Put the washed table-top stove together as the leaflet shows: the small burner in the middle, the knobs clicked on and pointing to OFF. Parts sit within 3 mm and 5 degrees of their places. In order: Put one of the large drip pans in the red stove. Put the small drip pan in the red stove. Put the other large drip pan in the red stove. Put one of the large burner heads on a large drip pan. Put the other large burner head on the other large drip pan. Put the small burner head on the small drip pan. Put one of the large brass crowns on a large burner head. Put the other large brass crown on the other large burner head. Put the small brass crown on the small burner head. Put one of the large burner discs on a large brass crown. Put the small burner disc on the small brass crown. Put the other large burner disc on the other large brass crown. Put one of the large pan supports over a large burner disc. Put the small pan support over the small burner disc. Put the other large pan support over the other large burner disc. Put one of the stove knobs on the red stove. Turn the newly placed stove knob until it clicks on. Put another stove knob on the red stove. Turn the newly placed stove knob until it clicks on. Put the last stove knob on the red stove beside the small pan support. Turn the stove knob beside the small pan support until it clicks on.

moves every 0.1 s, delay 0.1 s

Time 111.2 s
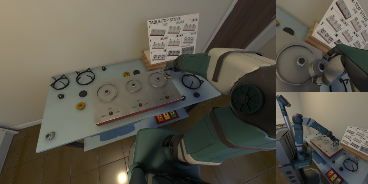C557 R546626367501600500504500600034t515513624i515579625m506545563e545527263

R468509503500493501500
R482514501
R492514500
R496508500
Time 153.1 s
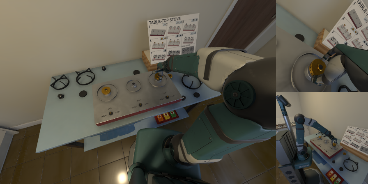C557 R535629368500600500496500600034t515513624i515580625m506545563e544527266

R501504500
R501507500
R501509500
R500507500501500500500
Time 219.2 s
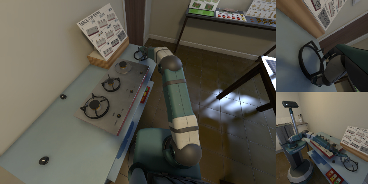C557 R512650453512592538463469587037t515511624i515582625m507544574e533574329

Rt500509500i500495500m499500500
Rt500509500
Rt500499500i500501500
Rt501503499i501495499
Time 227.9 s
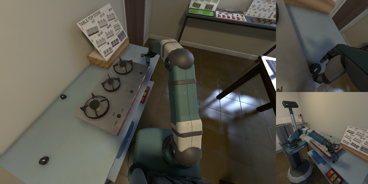C557 R521652420502598479488521597026t515518624i515576625m506544574e536561322

R501512501
R501513500
R501511500
R500506500
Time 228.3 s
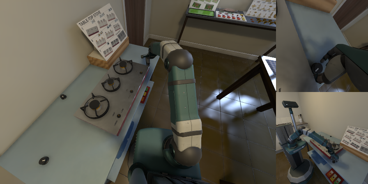C557 R521655420503598479488521597026t515518624i515576625m506544574e536562322

hold
hold
Rt500506500i500494500
Rt500512500i500488500
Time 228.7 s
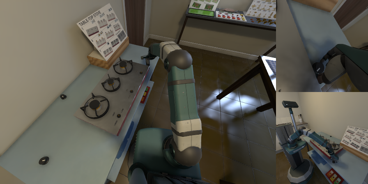C557 R521657420503598479488521597026t515518624i515575625m506544574e536563323

Rt500505500i500494500
Rt500505499i500496499m500500499
Rt500507498i501493498m500500497
Rt500510498i501491498
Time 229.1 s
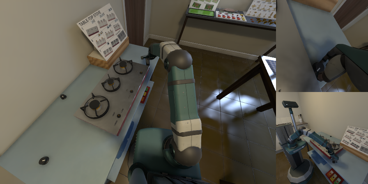C557 R521657420503598479488521597016t515525624i515569625m506544574e536563323

R501499500i501491498m500500497
R501492500t501510498i501490498m500500497
R500483499m500500497
R499471498m500500497
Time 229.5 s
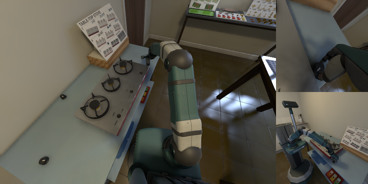C557 R521655420503598479488521597015t515526624i515568625m506544569e536562323

R497463495m500500497
R494457488500499500500
R490457479500498500500m500500497
R485464469500496500500
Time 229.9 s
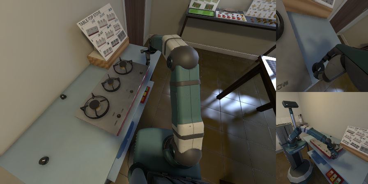C557 R519640416502598480488520597014t515526624i515568625m506544566e536555317

R480475461499495500500
R478486456499495500500m500501498
R478493456499494500500
R480497460499495500500
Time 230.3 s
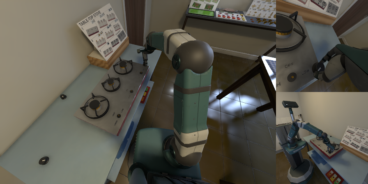C557 R512630400504598480481520596015t515526624i515568625m506544563e535543304

R483499467499495500500
R487502476
R491504485499498500500
R495504493
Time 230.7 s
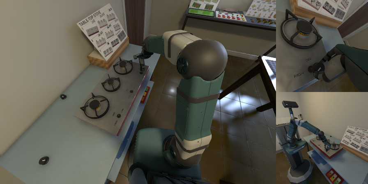C557 R506630388505598480476520595015t515526624i515568625m506545563e534537294

R498502497
hold
hold
R499500500501499500500
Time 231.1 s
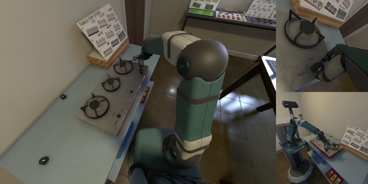C557 R505631387505598480475521595015t515526624i515568625m506545563e534537293

R499501499503499500500
R499501499504499501500
R500500499504499501500
R500500499503498500500
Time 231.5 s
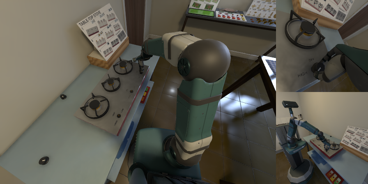C557 R504631387505599484474517595015t515526624i515568625m506545563e534536292

R500501499503498500500
R499501499503499500500
R499501499503499501500
R500505499
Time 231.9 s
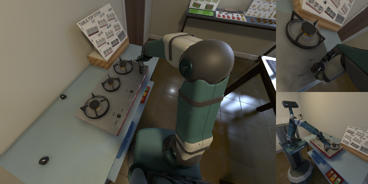C557 R504632386505599488472513595015t515526624i515568625m506545563e534536291

R500509499502499500500
R500511500
R500510500500500500500
R500507500
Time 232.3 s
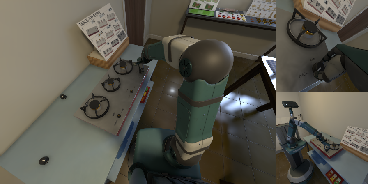C557 R504635386505599490470511595015t515526624i515568625m506545563e534536291

hold
hold
hold
R501499500500505503500
R502499500499511506500
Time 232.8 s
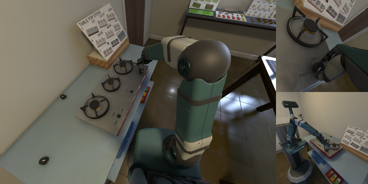C557 R504636386505599490471511595015t515526624i515568625m506545563e534536292

R502500500498515508500
R502500500498516509500
R502500500499516509500
R502500499500515509500
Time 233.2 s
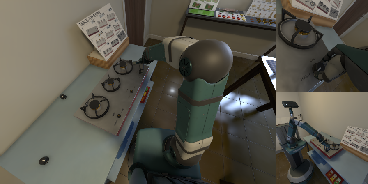C557 R504636386493599488488511599015t515526624i515568625m506545563e534536291

R502501499500515509500
R502501499500515510500
R502500499501516510500
R502500499501515510500
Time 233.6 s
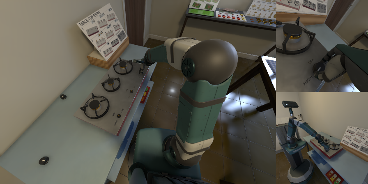C557 R505637386477597491508511599015t515527624i515568625m506545563e535535290

R502500499502515510500
R502501499503515511500t503509498
R501501498504514511500
R501501498504513511500
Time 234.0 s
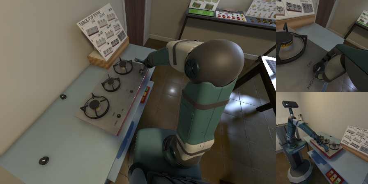C557 R505636386462593501528511595015t515527624i515568625m506545563e536534288

R501501498503511510500
R501501499503508508500t501507498i501493498
R500501499502505505500t500502500i500497500
Rt500499500i500501500
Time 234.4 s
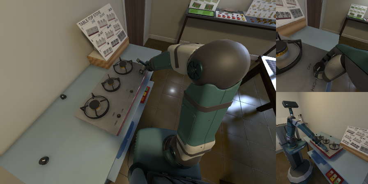C557 R505637386451586512541511590015t516527624i515568625m506545563e537533286

Rt500497500i500503500
Rt500495500i500505500
Rt500494500i500505500m500499505
Ri500503500m500498507
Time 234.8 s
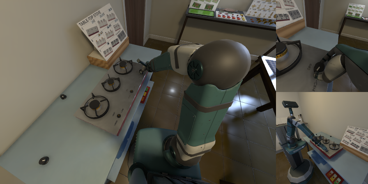C557 R505637386449585514543511590020t515524624i515572626m506545563e537533286

Rm500498507
R500499500500499499500m500500506
R500499501499495495500m500501504
R499499502498490491500m500501503
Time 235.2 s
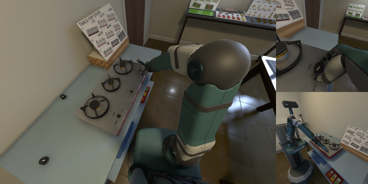C557 R505637386450585513542511590024t515519624i515575626m506542571e537533286

R498499502498487488500
R498499501498485488500
R498499501499484488500
R498499501500484488500
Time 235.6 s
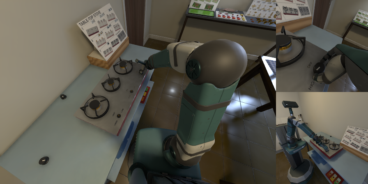C557 R505637386461592503528508596025t515519624i515575626m506543574e536534287

R498499501500484488500
R498499501501484488500
R498499501502483489500
R498499500503483489500
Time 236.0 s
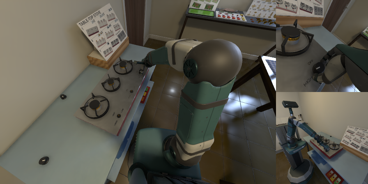C557 R505636387478597496506505600025t515519624i515575626m506543574e536535289

R498499499503484489500
R498500499504484490500
R497500500504484490500
R497500500504484490500
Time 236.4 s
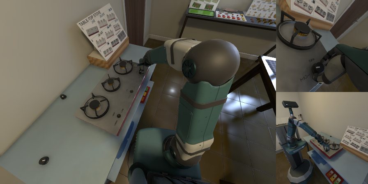C557 R505636386494600498483501599025t515519624i515575626m506543574e535535289

R498500499504483489500
R498500499505483489500
R498500499505484490500
R498500498506484490500
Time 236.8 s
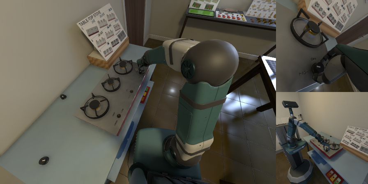C557 R504636387510599504460500592025t515519624i515575626m506543574e534535289

R498500498506484490500
R498500498507484490500
R498501498508485490500
R499501497509485490500
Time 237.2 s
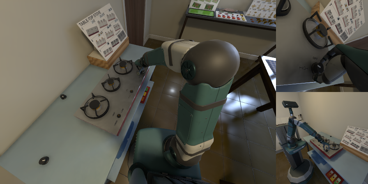C557 R504636386522596516440500580025t515519624i515575626m506543574e534534288

R499501497509486491500
R499501497510486491500
R499501497511486491500
R500501497512487491500
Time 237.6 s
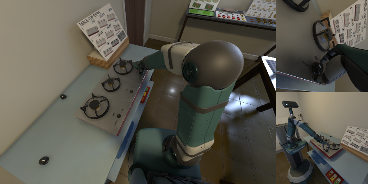C557 R504636386529589534425499566025t515519624i515575626m506543574e534533286

R500501498511489492500
R500501498509492494500
R500501499505495496500
hold
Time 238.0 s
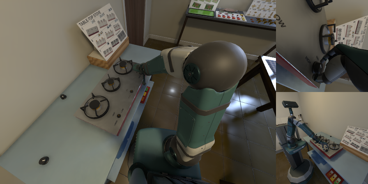C557 R504636386532579552415500553025t515519624i515575626m506543574e534533284

R500500500500500500500
Rt500506500i500493500
Rt500501500i500498500
Rt500505499i501494499m500500499
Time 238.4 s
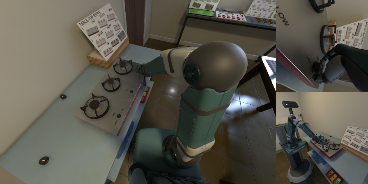C557 R504637386533578554415500552023t515520624i515574626m506543574e534533284

Rt500504500i500494500m500500501
Rt500503500i500495500m500500501
Rt500498500i500501500
Rt500502500i500497499m500500499
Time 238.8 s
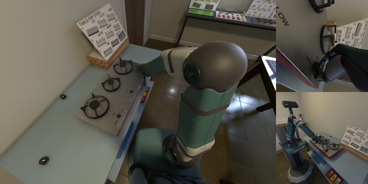C557 R504637386533578554415500552016t515524624i515568626m506543574e534533284

Rt500507499i501493498m500500497
R500500500499501501500t501510498i501489497
R500499501495504503500m500500497
R501499502491508506500t501510498m500500497
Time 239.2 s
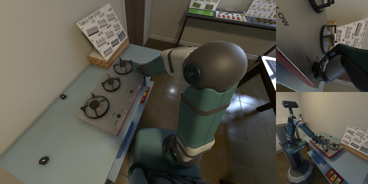C557 R504637386533578553415500552015t515525624i515567625m506543572e534533284

R501499503489511508500i501491498m500500497
R501498503488513509500m500500497
R501499502489514510500m500500497
R501499502490514510500
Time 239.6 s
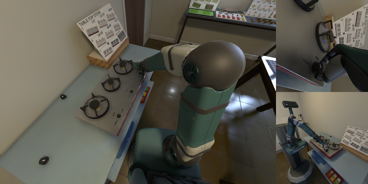C557 R504636386530588537423500564015t515525624i515567625m507544568e534533286

R501499502490515510500t500509498m500500497
R501499503491515510500
R501500502492516510500
R502500502493516510500i502490498m500501498
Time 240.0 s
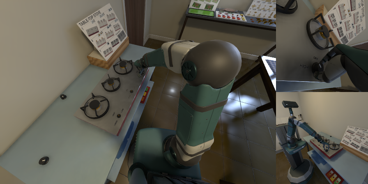C557 R504636386523596518438500579015t515526624i515567625m507544565e534534287

R502500502494516510500
R502500501494516511500
R502500501495517511500
R502500501496517511500
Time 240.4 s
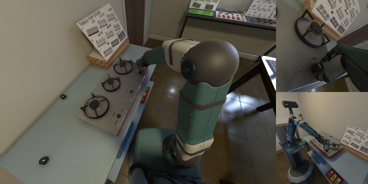C557 R504636387511599505458500591015t514526624i516567625m507545563e534535289

R502500500496516511500
R502501500497516511500
R502501500498516511500
R503501500499517512500
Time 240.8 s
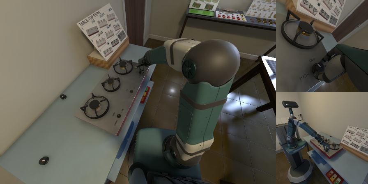C557 R505636387495600499481500598015t514526624i516567625m507545563e535535289

R503501499499517512500t503508498
R502501499500516512500
R502501499501516512500
R502501499501515513500
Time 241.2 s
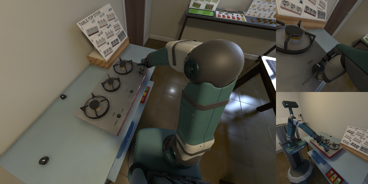C557 R505636387478597501504500600015t515526624i516567625m507545563e536534288

R502500498502513511500
R502500499502510509500
R501500499501506505500
hold
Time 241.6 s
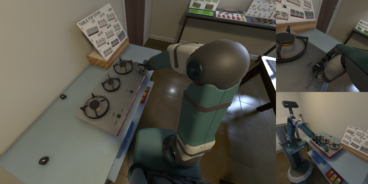C557 R505636386463593509523500597015t516526624i516567625m507545563e537533286

hold
R500501500500500500500t501506499i501492498
Rt500502500i500497500
Rt500499500i500501500
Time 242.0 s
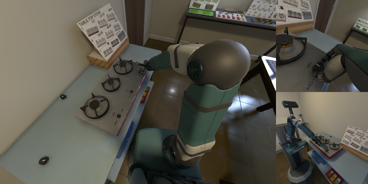C557 R505636386462592510525500597015t516526624i516567625m507545563e537533286

Rt500497500i500503500
Rt500497500i500504500
hold
Ri500502500m500499503
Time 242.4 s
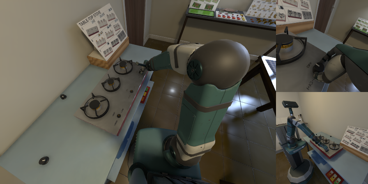C557 R505637386462592510525500597020t516523624i516570625m507545563e537533286

Rt500499500m500500506
R500499500t500499500i500501500m500500506
R499496500500497498500m500500506
R499493500499495495500t500499500m500500505
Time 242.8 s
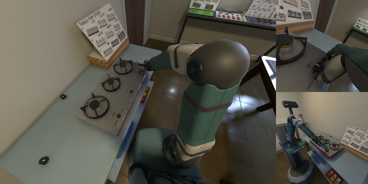C557 R505637386462592510525500597021t516522624i516572625m507544568e537533286

R499492501499493494500m500500504
R499492501499493494500
R499492500499493494500
R499492500499493494500
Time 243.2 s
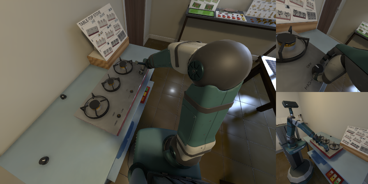C557 R505634386468595505517500599022t516521624i516573625m507544573e537533285

R499493500499493494500
R499495498500493494500
R500497496500492494500m500500501
R500499494500492494500
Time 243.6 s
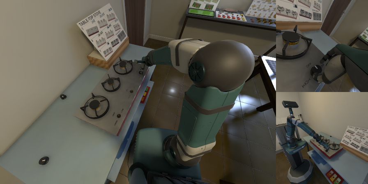C557 R505631386476597502507500600022t516521624i516573625m507544574e537533284

R500499494500493495500
R500500494500493495500
R500499494500492494500
R500499494500492494500
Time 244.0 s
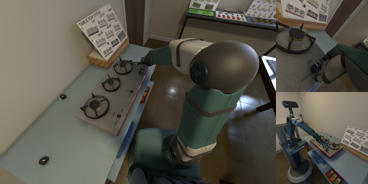C557 R505631384484599500496500600022t516521624i516573625m507544574e537532283

R500499494501493495500
R500500494501493495500
R500503495500494496500
R499506496500496497500
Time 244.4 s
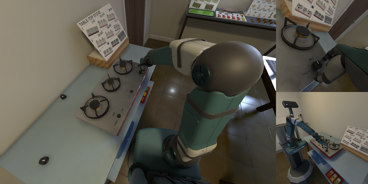C557 R506631381492600500485499599022t516521624i516573625m507544574e537531281

R499508498
R500508500
R501508500
R501509499
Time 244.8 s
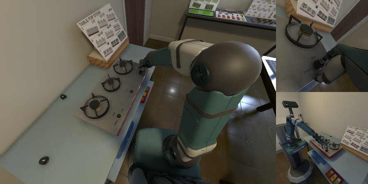C557 R506633381494600500481499598022t516521624i516572625m507544574e537532282

R501510499i499502500
R501510499
R501507499i499503501
R501503500
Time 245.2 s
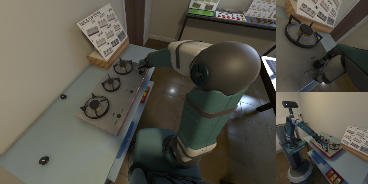C557 R505633381494600501481497598022t516521624i515572624m507544574e536532283

R500498503
R499494508
R498496515
R497502518i500499500
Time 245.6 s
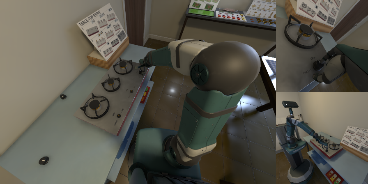C557 R505632382494600500481499598023t516521624i515574626m507544574e537532283

R498512513
R499516505
R501511500
hold
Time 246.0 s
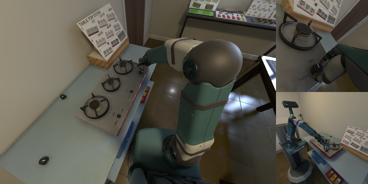C557 R505636387495600499482500598023t516521624i515574626m507544574e535534288

hold
Rt499505500i500493499
Rt499509500
Rt500506501i500494500
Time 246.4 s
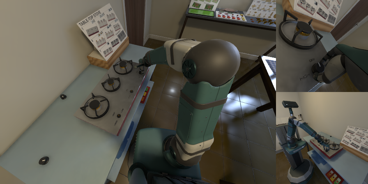C557 R505637387495600499482500598019t515523624i515570625m507544574e535535289

Rt500499500i500499500
Rt501502499i501496499m500500499
Rt501506498i501492498m500500497
Rt501509498i501490498
R500498500m500500497
R500497500t501510498i502490498m500500497
